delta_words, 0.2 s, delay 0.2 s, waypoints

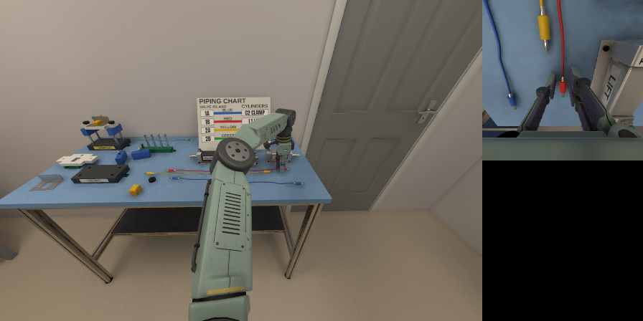R 196 467 629, 8 100 0, -1 0 100, 22. Base. Camera 488, 0 57 82, 100 0 0

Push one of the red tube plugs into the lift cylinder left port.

R right 3 tipaway 0
